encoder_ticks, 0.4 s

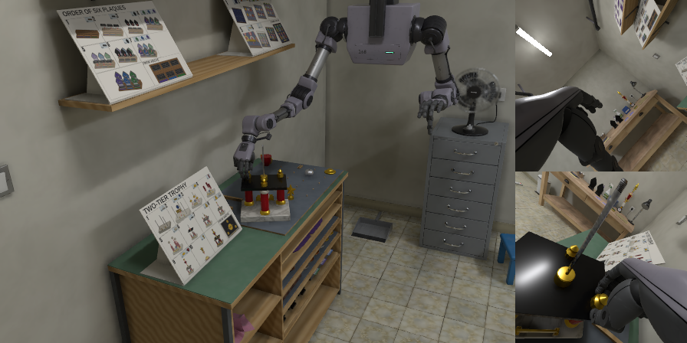R joints 24 16 62 23 -51 -15, 596 -403 179, -1 -1 -100, 100 8 -1, 24, tips 15 28 124, 22 67 125, 5 66 125, -11 40 65, -27 37 58. L joints -30 12 136 0 -20 0, 420 285 427, 76 4 -65, -65 20 -73, 96, tips 15 12 123, 26 -105 124, 5 -106 125, -16 -106 122, -40 -102 103. Torso joints 681. Base. Camera 2245 535 975, -81 -44 -38, -46 89 -4
2317,2228,2755,2312,1466,1874,24,15,28,124,22,67,125,5,66,125,-11,40,65,-27,37,58,1707,2185,3596,2048,1819,2049,96,15,12,123,26,-105,124,5,-106,125,-16,-106,122,-40,-102,103,681,0,0,2048

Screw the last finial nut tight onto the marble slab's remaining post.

2417,2278,2613,2579,1360,1416,4,19,64,109,21,49,119,5,49,118,-11,40,63,-27,38,57,1706,2186,3596,2045,1819,2052,96,15,12,123,26,-105,124,5,-106,125,-16,-106,122,-40,-102,103,681,0,0,2048
